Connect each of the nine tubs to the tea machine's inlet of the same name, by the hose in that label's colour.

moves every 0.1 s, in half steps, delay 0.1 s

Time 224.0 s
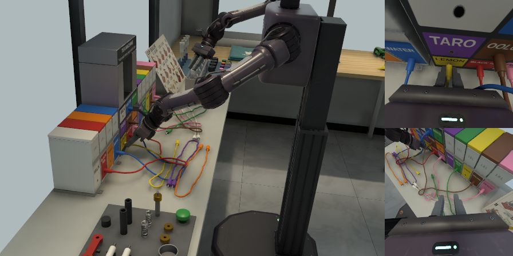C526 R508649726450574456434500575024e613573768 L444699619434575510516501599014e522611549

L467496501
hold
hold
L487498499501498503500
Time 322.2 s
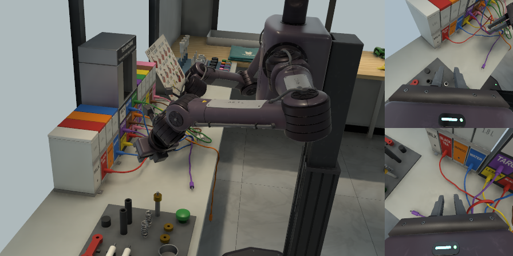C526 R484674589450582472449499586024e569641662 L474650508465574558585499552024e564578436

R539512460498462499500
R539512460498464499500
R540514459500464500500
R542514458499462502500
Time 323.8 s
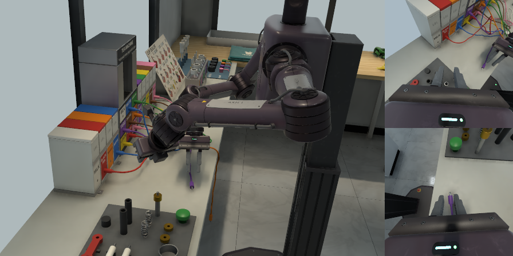C526 R512694560502582443400500496024e561642655 L474650508465574558585499552024e564578436

hold
hold
R502508501
R500520500500502500500
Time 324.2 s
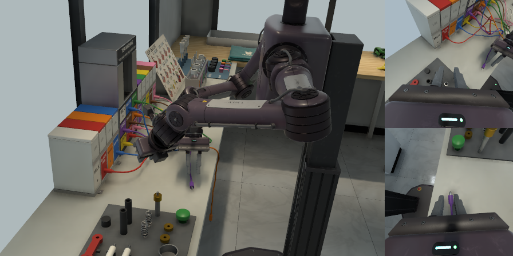C526 R512695560504582443400500493024e560642654 L474650508465574558585499552024e564578436

R498532499
R497540498500502500500
R498538499
R501532503
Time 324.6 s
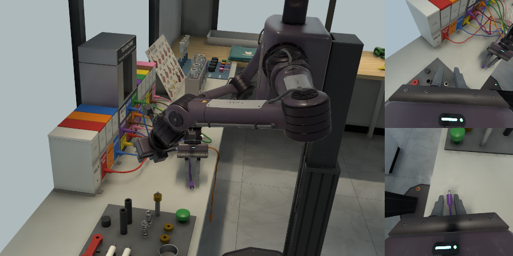C526 R511703560503582443400500495024e561643653 L474650508465574558585499552024e564578436

R502524501
R502514501
hold
hold
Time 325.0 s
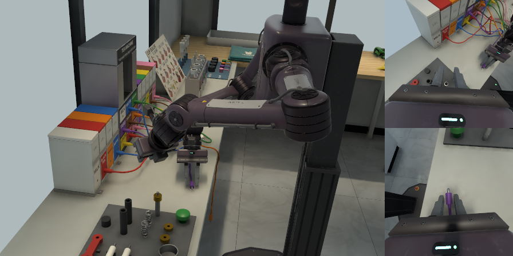C526 R511707560503582443400500495024e562644652 L474650508465574558585499552024e564578436

R501502503500502500476
hold
hold
hold
R503502502
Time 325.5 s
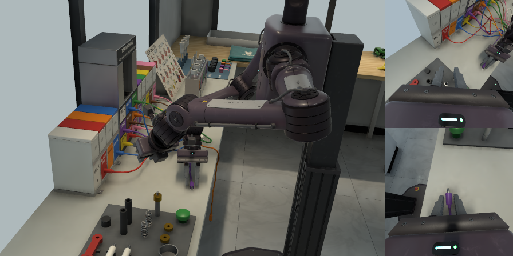C526 R511707560503582442400500495019e562644652 L474650508465574558585499552024e564578436

hold
hold
hold
R503482502
R503458507
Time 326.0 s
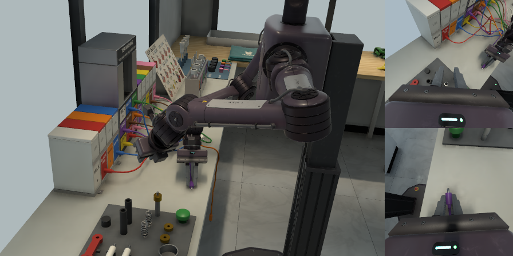C526 R511707560503582443400500496014e562644652 L474650508465574558585499552024e564578436

R499426509
R501404510e473478521
R500392512e452458536
R502392513e438440544
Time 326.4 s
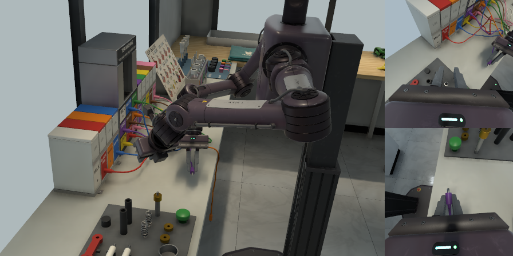C526 R511690561502582442400500496014e559641656 L474650508465574558585499552024e564578436

R501392514500500500500e437428546
R499394521500504500500e443420547
R493402538498512499500e464414558
R485418559498520499500e490410569
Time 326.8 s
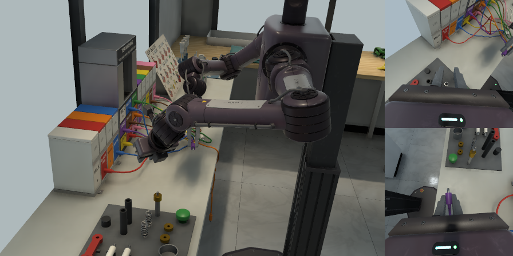C526 R510667566500582443400499499014e547626666 L474650508466574558585499552024e564578436

R479444576498528499500e524424571
R476472589500534500500e553452563
R472490591500536500500e566468557
R472500591500536500500e568476546
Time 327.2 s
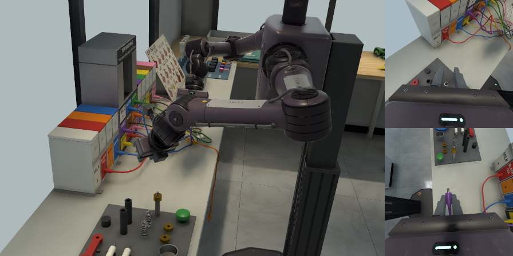C526 R505657583488582444402500521014e551611681 L474650508465574558585499552024e564578436

R471500593500538500500e568480538
R472500591500538500500
R472500591500536500500
R473500594502536501500
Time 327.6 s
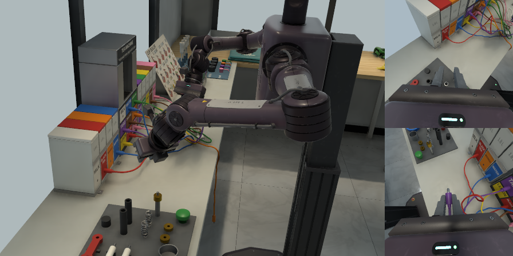C526 R498657603473582449412501548014e566605690 L474650508465574558585499552024e564578436

R473500594502538501500
R474500592499538502500
R474498592499536502500
R476498593500536500500
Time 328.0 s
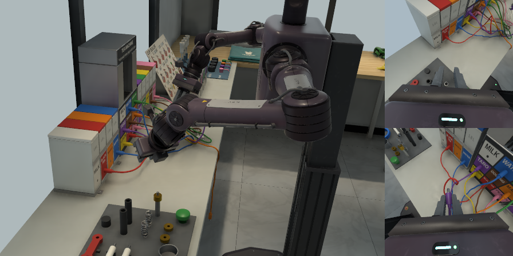C526 R492657623459582459429500571014e579597695 L474650508465574558585499552024e564578436

R476498593500536500500
R476500593500538500500
R476500593502538501500
R476500593502536501500
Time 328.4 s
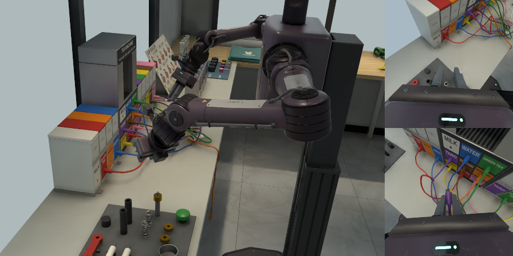C526 R486657643450582472452501588014e586590697 L474650508465574558585499552024e564578436

R475498595500536500500
R476502593500538500500
R473514589500538500500
R470528583500536500500
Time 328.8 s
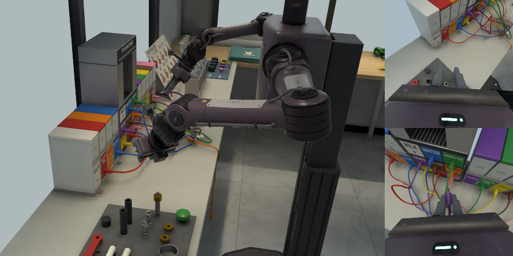C526 R480657664444582487479500598014e588587697 L474650508465574558585499552024e564578436

R468554567502532501500
R467580550502528501500
R468594529502524501500e461556488
R471600513500518500500
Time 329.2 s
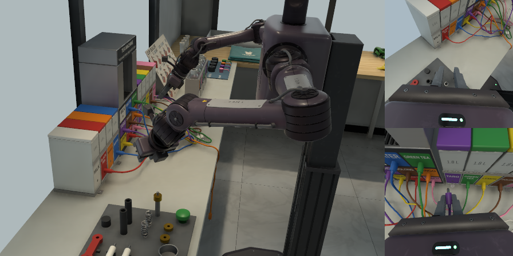C526 R472671678442582501502500600014e584594696 L474650508465574557585499552024e564578436

R471600505500514500500
R473596502502514501500
R480574502502510501500
R488548500502506501500
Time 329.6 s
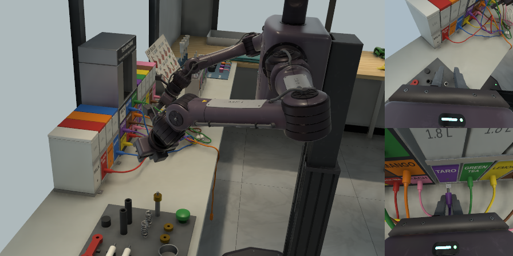C526 R465693680443582508513500599014e575607692 L474650508465574557585499552024e564578436

R497524498
hold
hold
hold
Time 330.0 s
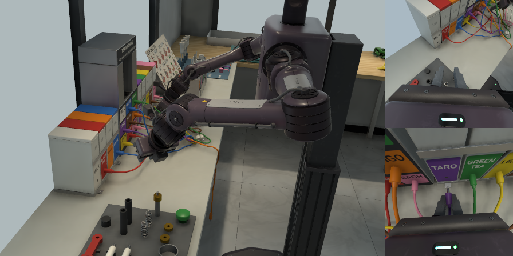C526 R464698680443582509515500599014e573612689 L474650508465574558585499552024e564578436

hold
R500498500
R493498500498500499500
R481496500
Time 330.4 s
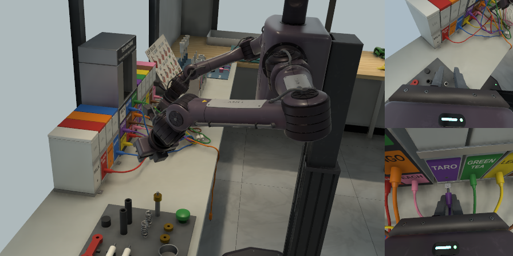C526 R464698680443582509515500599014e573612689 L474650508465574558585499552024e564578436

R474496500499500497500
R473496502
R475498503
R476496504
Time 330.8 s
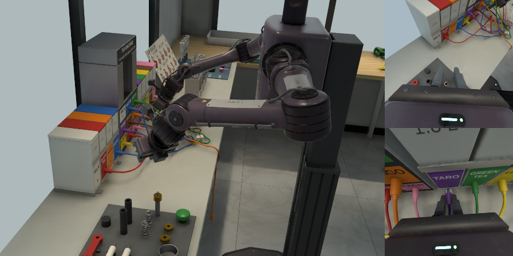C526 R458697680444583509515500599014e568614687 L474650508465574557585499552024e564578436

R479498504499500502500
R477498502
R469498504501500506500
R463496507502502508500
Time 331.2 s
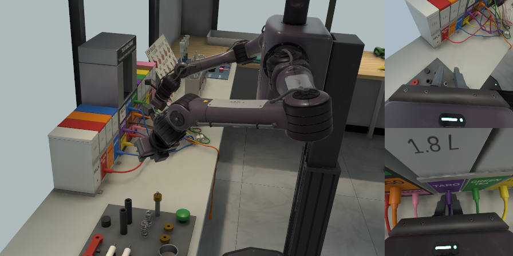C526 R455697681445583508515500599014e565615685 L474649508465574558585500552024e564578436

R461496509501502510500
R463496507
R464496508
hold
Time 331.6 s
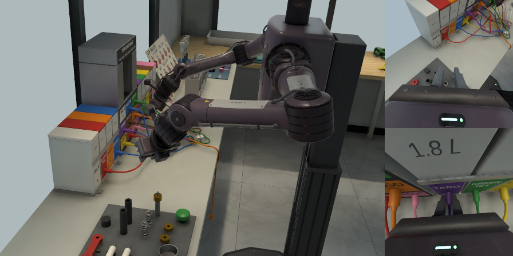C526 R454697681444582509515500599014e563616684 L475649508465574558585500552024e563578436

hold
hold
hold
hold
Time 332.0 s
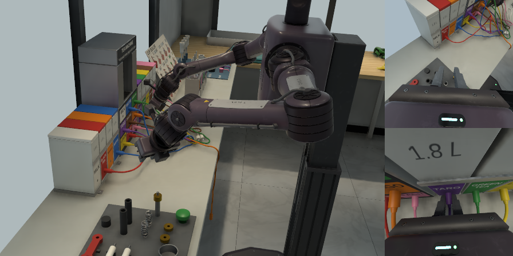C526 R453697681444582509515500599014e563616684 L475649508465574558585500552024e563578436

hold
R486496503500502504500
R502498501499502502500e505490508
R506498499499500502500e503490507
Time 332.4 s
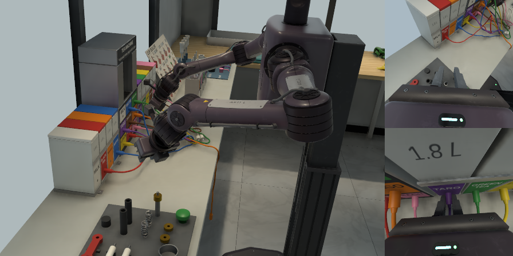C526 R453697681444582509516500599014e563616684 L474650508465574557585499552024e564578436

Re499498502
hold
hold
R503498499500500500510
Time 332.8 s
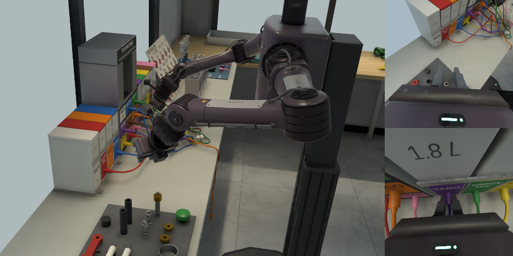C526 R453697681444582509516500599014e564614685 L474650508465574557585499552024e564578436

hold
hold
hold
hold
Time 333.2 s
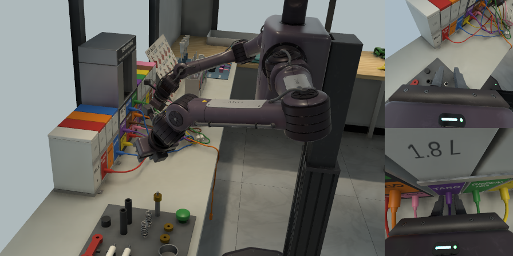C526 R454697681444582509516500599024e564614685 L474650508465574558585499552024e564578436

hold
hold
R514484497
R528466496
R547442492500494500500
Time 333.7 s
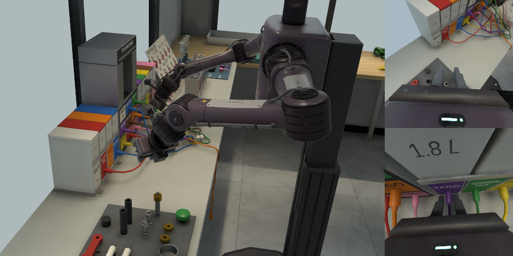C526 R455696681444582509516500599024e565614686 L474650508466574557585499552024e564578436

R564428488498486499500
R574434482498476499500
R579452476499468497500
R583476469500464493500
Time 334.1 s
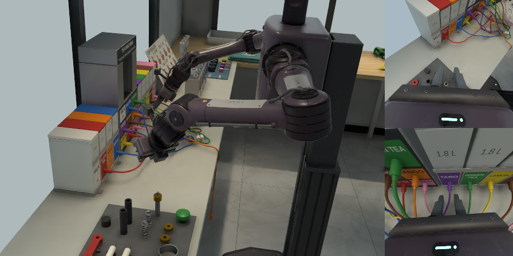C526 R467683678443582503506500600024e577603693 L474650508465574558585499552024e564578436

R583494464501462491500
R580504465501462491500
R575506469501462491500
R566508473501462494500
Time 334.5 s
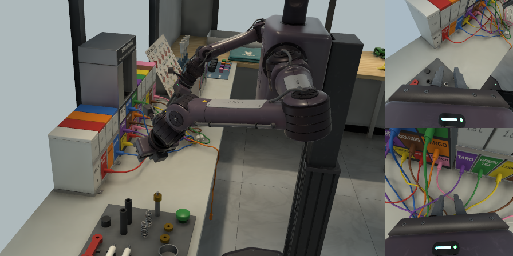C526 R485680671449585489478500598024e588591697 L474650508465574558585499552024e564578436

R555506475500462496500
R546506479500462496500
R537504483502462497500
R533502485502462497500
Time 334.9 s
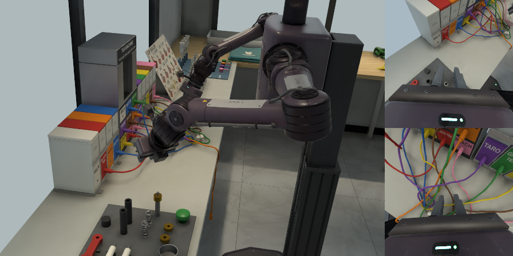C526 R497682666458588476451500587024e592586697 L474650508465574558585499552024e564578436

R533502485502464497500
R533502488502464497500
R533502488501462498500
R532502487503462499500
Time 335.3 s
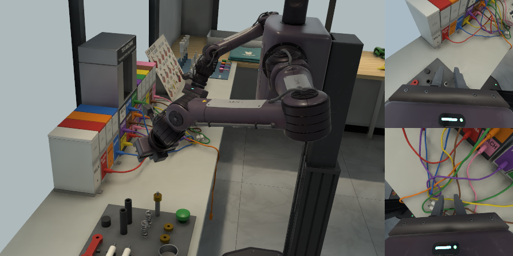C526 R504682663468589467429501570024e592585697 L474650508465574558585499552024e564578436

R533502485504462498500
R532502487504462498500
R533502488503464499500
R533504488503464499500
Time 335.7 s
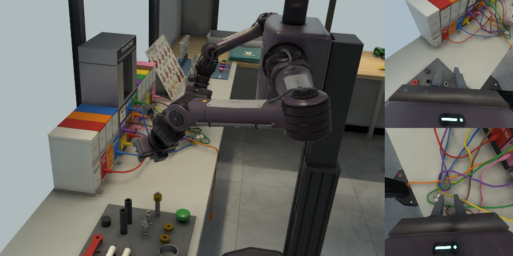C526 R511683660480590462411500546024e591586697 L474650508465574557585499552024e564578436

R533506488504462498500
R530510490501462498500
R526518492501464498500
R520534494503464499500
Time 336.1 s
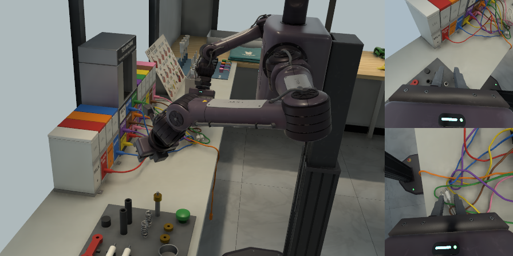C526 R518685657492591459402500519024e589589697 L474650508465574558585499552024e564578436

R515544495502464501500
R511542497500472500500
R506532501500482500500
R502516501
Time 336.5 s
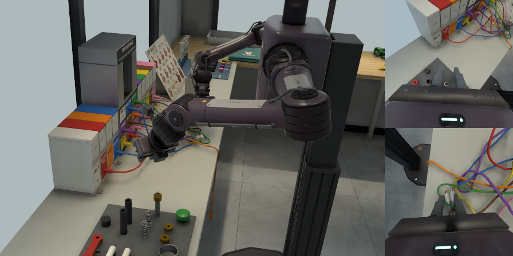C526 R521693656503591459400500494024e585596696 L474650508465574557585499552024e564578436

hold
hold
hold
hold
R501500498500498500500
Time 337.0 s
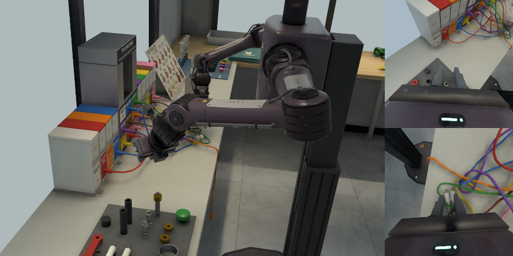C526 R521695656504591459400500491024e583598695 L474650508465574558585499552024e564578436

hold
hold
R503498499
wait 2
R501500498500506500526
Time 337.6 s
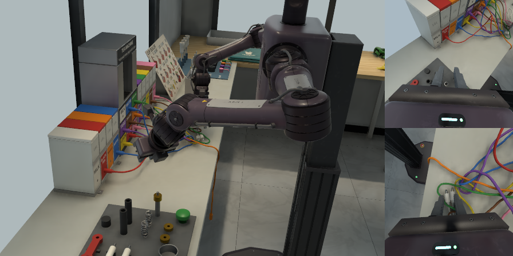C526 R521695656504591459401500490024e583598695 L474650508465574558585499552024e564578436

R501502498500514500500
R502504497500522500500
R500508496502530501500
R499508497502536501500
